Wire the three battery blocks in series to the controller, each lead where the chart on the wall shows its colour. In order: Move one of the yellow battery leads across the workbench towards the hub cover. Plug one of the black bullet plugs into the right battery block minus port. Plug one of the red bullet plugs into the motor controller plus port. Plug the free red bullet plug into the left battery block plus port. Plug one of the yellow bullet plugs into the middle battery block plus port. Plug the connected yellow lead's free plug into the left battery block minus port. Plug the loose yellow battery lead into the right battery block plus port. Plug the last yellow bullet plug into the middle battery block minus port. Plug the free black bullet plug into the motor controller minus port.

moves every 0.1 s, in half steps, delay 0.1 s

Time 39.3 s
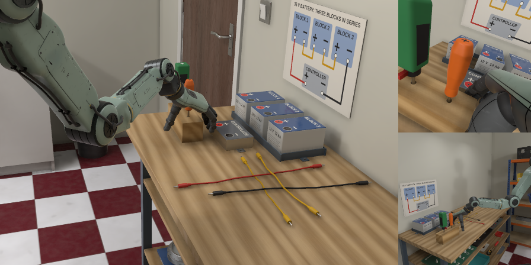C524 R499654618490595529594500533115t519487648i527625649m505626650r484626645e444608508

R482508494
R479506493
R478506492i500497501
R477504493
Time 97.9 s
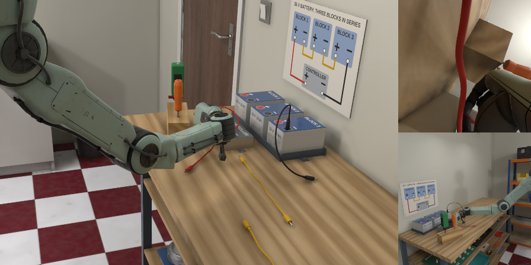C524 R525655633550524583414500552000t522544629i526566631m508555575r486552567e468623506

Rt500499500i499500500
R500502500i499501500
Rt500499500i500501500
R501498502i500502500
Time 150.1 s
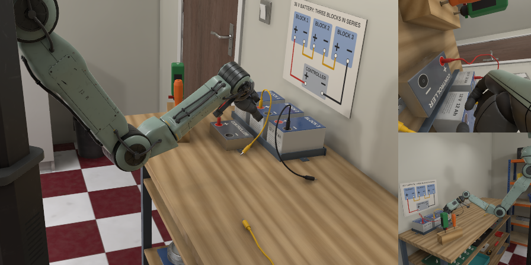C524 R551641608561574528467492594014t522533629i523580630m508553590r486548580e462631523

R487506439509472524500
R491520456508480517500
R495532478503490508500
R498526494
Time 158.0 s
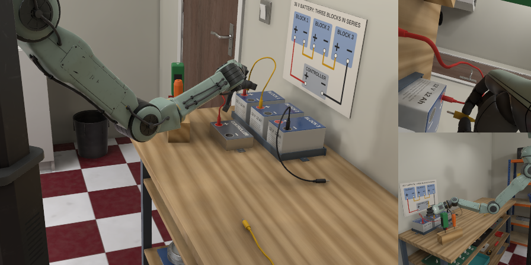C524 R552631657574537556444489582000t522543628i525566630m508554575r486552568e467619542

hold
hold
hold
hold
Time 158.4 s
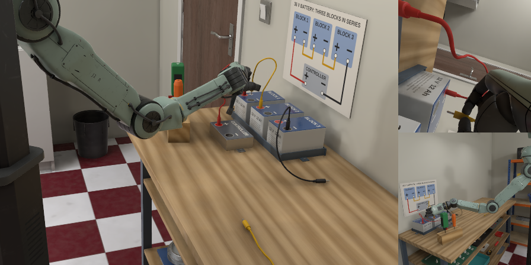C524 R555632658576534555444490583000t522543628i525566630m508554575r486552568e468618543

R502508499498500501500
R500516500495500504500
R500518500495500504500
R500516500494500502500
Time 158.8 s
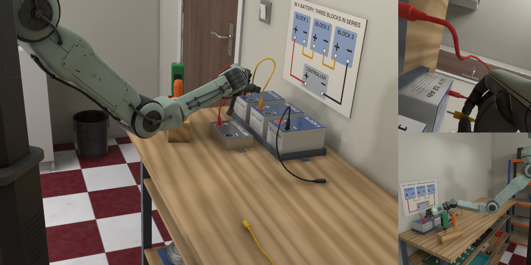C524 R555634658576536555445491583000t522543628i525566630m508554575r486552568e468618543

R500514500
R500510500
R501508502
R502506503
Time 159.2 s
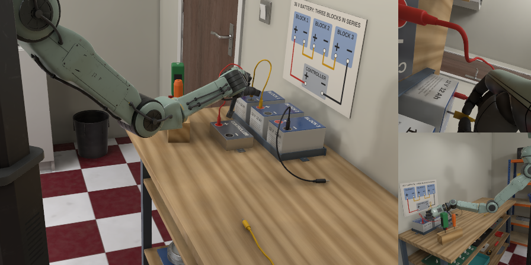C524 R555637658575538554445492583000t522543628i525566630m508554575r486552568e468617544

R500506503
R500506500
R500504500
hold
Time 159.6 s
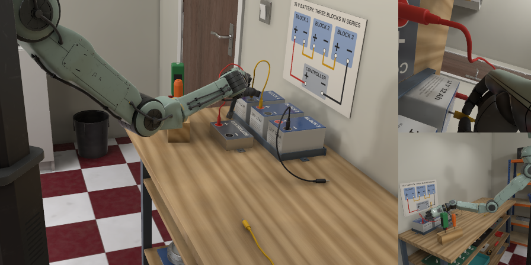C524 R555638658575538554445492583000t522543628i525566630m508554575r486552568e468617544

hold
R499504498506500498500
R499506496511500494500
R499512496
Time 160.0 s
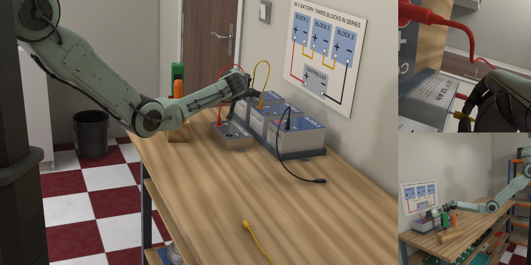C524 R555638658576535555445490583000t522543628i525566630m508554575r486552568e468617544

R500518497
R500522497
R500522497
R500528497
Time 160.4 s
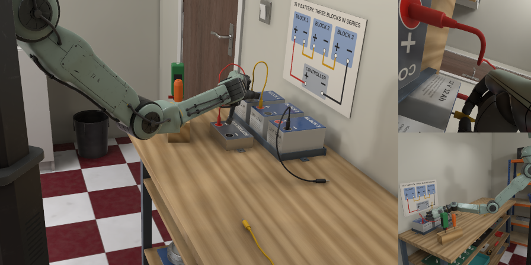C524 R555639657576533556444489582000t521543628i525566630m508554575r486552568e468618543

R500530497
R500530497
hold
R500518497t506520488i504479486
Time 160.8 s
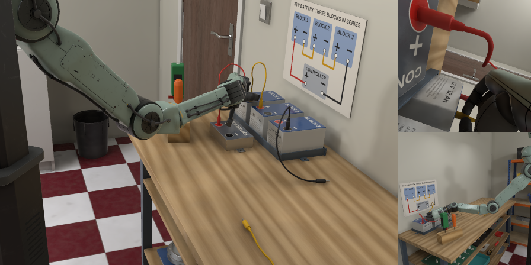C524 R555641657576533556444489582000t521543628i525566630m508554575r486552568e468618543

R502510499
R502504499
R500498500
R500498500
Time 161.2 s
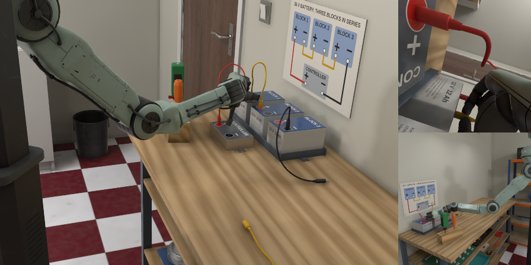C524 R555640657576533555445490583000t522543628i525566630m508554575r486552568e468618543

hold
R502498499
hold
Rt504516491i503484490
R502502499t501506497i501494497
R502504499t500499500i501500500
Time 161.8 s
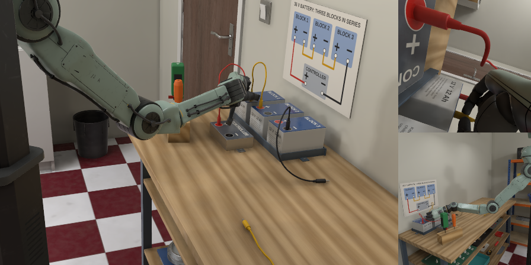C524 R555640657576533555444490583000t522543628i525566630m508554575r486552568e467619543

Ri500501500
R501502502t500499500
R501500502t500499500i499500500
R500498500t500497500i500502500
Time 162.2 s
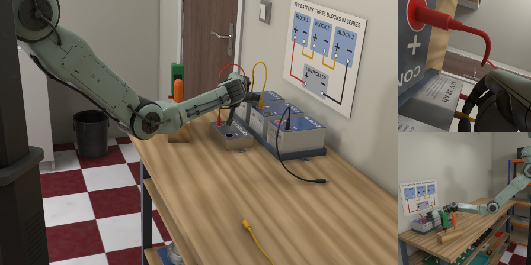C524 R555640657576533555445490583001t522541628i525568631m508554575r486552568e467618543

R498498497t500493501i499509500m500499504r500498503
R493494495t501489502i499514499m500498508r500499506
R482490486t500494500i498510499m500498509r500499506
R471484480t500499499i499504500m499500508r500499507
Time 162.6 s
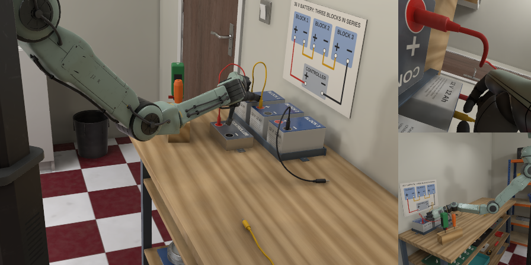C524 R555640657576533555445490583011t522534629i524576630m508553579r486550571e467619542

R462478471t500502499i500499501m499501506r500498505
R461472464r500498504
R474476451i500499500m500500502r500499502
R488482440r500500502
